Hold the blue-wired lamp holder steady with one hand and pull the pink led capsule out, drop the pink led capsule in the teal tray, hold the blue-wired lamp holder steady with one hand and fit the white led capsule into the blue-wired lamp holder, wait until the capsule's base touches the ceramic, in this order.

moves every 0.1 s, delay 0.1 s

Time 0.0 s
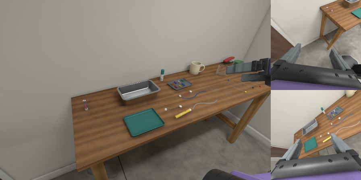C535 R588558354453552571586544525094e609607283 L351578244510567574596513475094e391578143 E463535

hold
B500500498
B500500493
B500500485
B500500476
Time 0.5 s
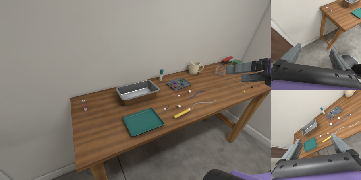C535 R588558354453552571586544525094e609607283 L351578244510567574596513475094e392578142 E463535

R501500500 B500500469
L501500501 B500500462
R501500499 B500500455
R501500499 L500500501 B500500448
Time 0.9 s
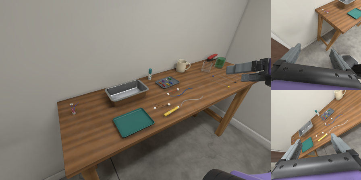C535 R588558353453552571586544525094e608607284 L351578244510567574596513475094e393578141 E463535

L500500501 B500500442
B500500437
R501500500 B500500432
B500500427
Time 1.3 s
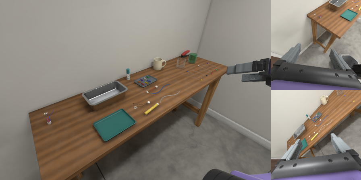C535 R588558353453552571586544525094e607607285 L351579244510567574596513475094e393578140 E463535

L501499501 B500500423
B500500419
B500500417
L500500500 B500500414
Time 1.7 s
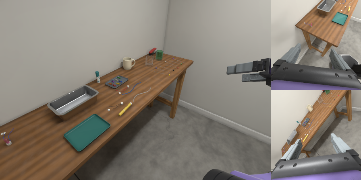C535 R588558353453552571586544525094e609607282 L351578244510567574596513475094e391577143 E463535

B500500413
R501500499 B500500412
L500500500 B500500413
B500500413
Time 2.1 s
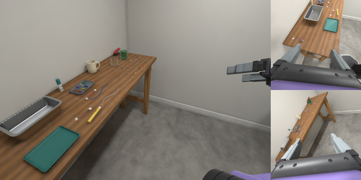C535 R588558353453552571586544525094e607607285 L351578244510567574596513475094e393577139 E463535

R500500500 B500500414
B500500416
B500500419
B500500423
